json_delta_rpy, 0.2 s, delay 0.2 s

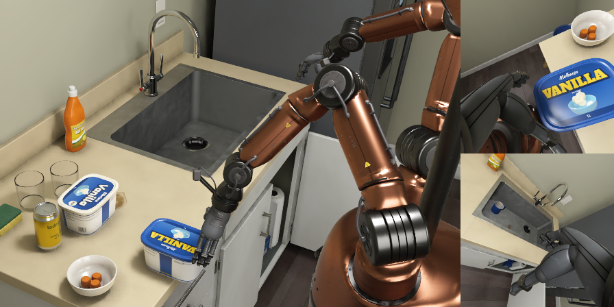R 399 -405 346, 0 0 -100, 91 -43 0, 81, tips 13 -10 103, 18 89 104, 3 90 105, -11 90 102. L 473 119 125, 42 -31 -85, 23 -87 43, 81, tips 13 31 89, 18 -110 90, 3 -111 91, -10 -112 87. Camera -24 1171 1138, 32 -77 -55, -90 -43 7

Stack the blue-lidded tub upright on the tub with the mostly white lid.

{"right": {"position": {"x": -0.1, "y": 0.0, "z": 0.0}}, "left": {"position": {"x": -21.5, "y": 0.7, "z": -0.3}, "rotation": {"roll": -7.6, "pitch": -6.9, "yaw": 6.8}}}
